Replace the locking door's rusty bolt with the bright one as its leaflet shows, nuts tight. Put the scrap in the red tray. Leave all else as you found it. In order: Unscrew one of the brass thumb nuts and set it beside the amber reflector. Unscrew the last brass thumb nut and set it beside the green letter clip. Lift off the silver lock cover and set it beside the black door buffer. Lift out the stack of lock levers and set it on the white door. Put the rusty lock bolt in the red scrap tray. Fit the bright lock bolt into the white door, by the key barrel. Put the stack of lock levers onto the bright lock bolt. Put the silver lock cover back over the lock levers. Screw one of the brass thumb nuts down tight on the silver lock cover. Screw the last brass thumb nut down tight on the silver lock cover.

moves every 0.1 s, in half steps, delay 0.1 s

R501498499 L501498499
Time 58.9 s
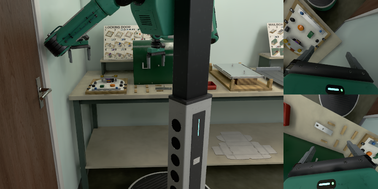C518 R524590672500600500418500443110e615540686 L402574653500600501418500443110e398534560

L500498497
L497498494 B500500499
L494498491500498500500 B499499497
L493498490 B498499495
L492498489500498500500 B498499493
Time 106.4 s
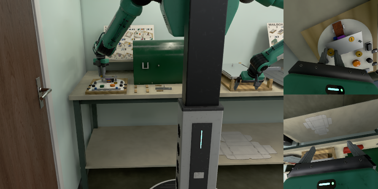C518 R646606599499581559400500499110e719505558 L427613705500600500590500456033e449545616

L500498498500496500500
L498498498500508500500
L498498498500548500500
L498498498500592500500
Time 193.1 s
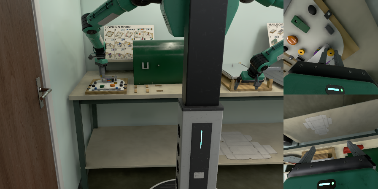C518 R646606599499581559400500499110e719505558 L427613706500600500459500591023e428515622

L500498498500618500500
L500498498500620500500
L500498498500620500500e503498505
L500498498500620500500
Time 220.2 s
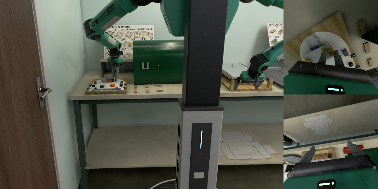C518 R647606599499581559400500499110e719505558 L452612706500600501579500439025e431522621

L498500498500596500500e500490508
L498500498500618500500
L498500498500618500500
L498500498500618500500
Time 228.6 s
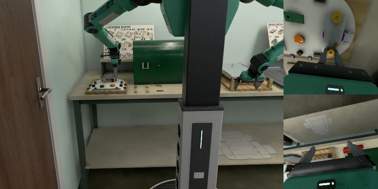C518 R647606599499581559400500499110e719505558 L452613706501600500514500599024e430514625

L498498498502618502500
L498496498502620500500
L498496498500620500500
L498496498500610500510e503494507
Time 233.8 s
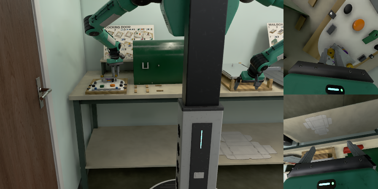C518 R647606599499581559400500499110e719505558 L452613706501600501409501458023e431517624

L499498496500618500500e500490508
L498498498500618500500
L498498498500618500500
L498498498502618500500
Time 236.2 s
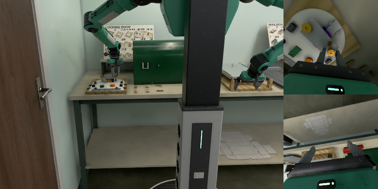C518 R646606599499581559400500499110e719505558 L452613706501600501570499571033e430513626

L500498498500380500500e504504503
L500498498500382500500
L500498498500382500500
L501500496498382500500
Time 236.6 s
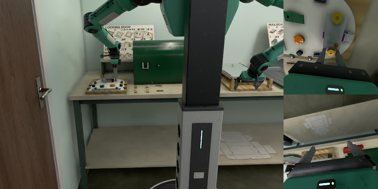C518 R646606599499581559400500499110e719505558 L452613706501600501492499600033e430514625

L500498498500382500500e504506501
L500498500500380500500
L500498498500380500500
L500498498500382498500e502506498
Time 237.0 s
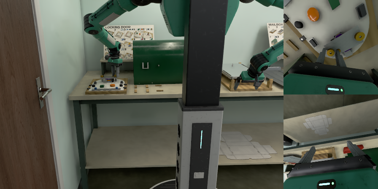C518 R646606599499581559400500499110e719505558 L452613706500600501419500559033e430516625

L500498498500382498500
L498496498500380500500
L501498496500382500500
L500498498500382500500e504506499
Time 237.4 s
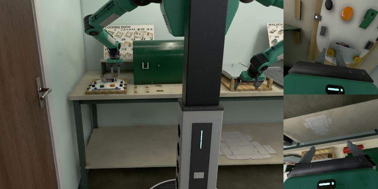C518 R647606599499581559400500499110e719505558 L452613706501600500403501477033e430517624

L500500498500380500500
L500498500500380500500
L500500498500382500500e504508499
L500498498500382500500
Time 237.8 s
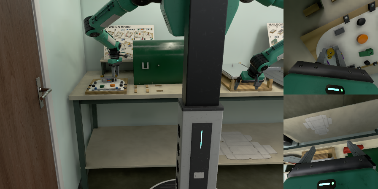C518 R647606599499581559400500499110e719505558 L452613706500600500454500411033e431519623

L500498498500382500500
L501498496500382498500
L500498498502380500500e503508496
L498498498500388500500
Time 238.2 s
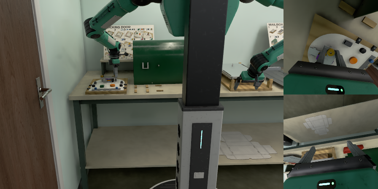C518 R647606599499581559400500499110e719505558 L452613706501600500537500407033e431521622

L500498498500428500500
hold
hold
hold
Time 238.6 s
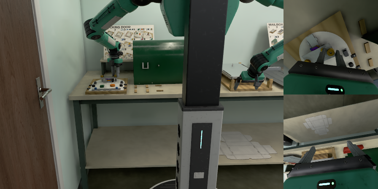C518 R647606599499581559400500499110e719505558 L452613706501600500579500439033e432522621

L500498498500502500481
L500498498500510500500
L500498498500548500500
L498498498502590500500e498490508
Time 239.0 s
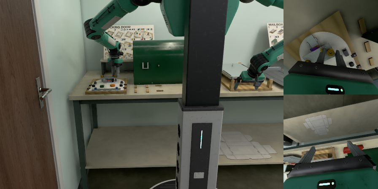C518 R647606599499581559400500499110e719505558 L452613706501600500570500428033e432522622

L498498498502612500500
L498498498500616500500
L500498498500618500500
L500498498500620500500e500488510
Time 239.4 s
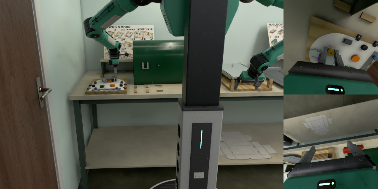C518 R647606599499581559400500499110e719505558 L452613706501600501505501400025e431520622

L500498498500620500500
L500498498500618500500
L498498498500618500500
L498498498500618500500e501490504
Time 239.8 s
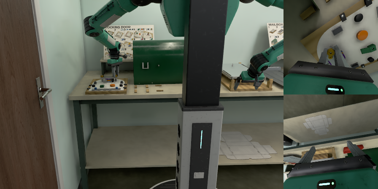C518 R646606599499581559400500499110e719505558 L452613706501600500428501431025e431518623

L498498498502620500500
L498498498502620500500
L498498498500618500500e503494507
L498498498500618500500
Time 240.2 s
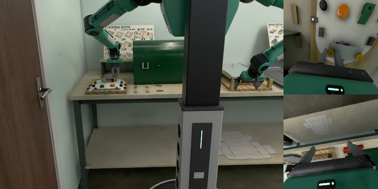C518 R647606599499581559400500499110e719505558 L452613706501600501401501510025e431517624

L498498498500618500500
L498498498502620500500e500490508
L498498498502620500500
L498498498502618502500
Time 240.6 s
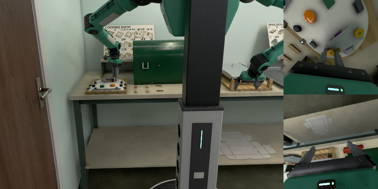C518 R647606599499581559400500499110e719505558 L452613706501600501443500582025e430515625

L498498498502618502500
L498498498502620502500
L498498498502620500500e501490506
L498498498502618500500
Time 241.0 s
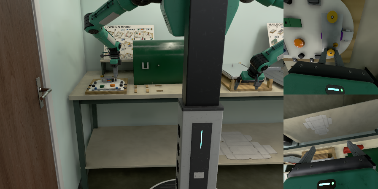C518 R647606599499581559400500499110e719505558 L452613706501600500525500597025e430515626

L498498498502618500500
L498496498502618500500
L498496498502620500500e501494506
L498496498502612500510
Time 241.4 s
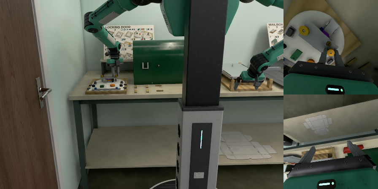C518 R647606599499581559400500499110e719505558 L452613706501600500589499545025e430513626

L498496500502570500508
L498496498500528500500
hold
L500500498500492500500
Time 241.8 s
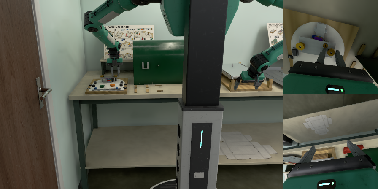C518 R646606598499581559400500499110e719505558 L452613705501600500600499503033e430512627

L500500500500452500500
L500500498500408500500e504502503
L500498498500386500500
L500496498502380500500
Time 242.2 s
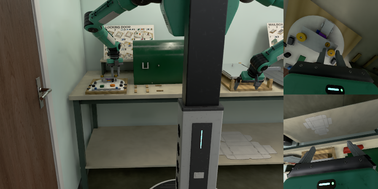C518 R646606599499581559400500499110e719505558 L452613706500600500589499546033e430513627

L500498498500380500500
L500498498500380500500e502502498
L500498498500382500500
L500498498500382500500
